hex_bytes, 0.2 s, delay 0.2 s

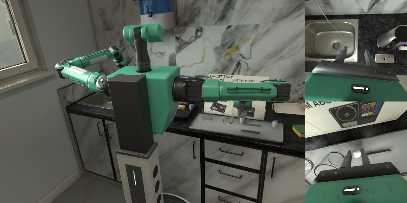R 532 760 1379, 1 100 0, 87 -1 -49, 29. L -257 459 1777, 24 81 53, 79 15 -59, 56. Base. Camera 804, -4 39 92, 99 10 0

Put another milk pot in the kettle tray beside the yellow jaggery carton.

809802687800800800C2E8008008008008008007CB800800800
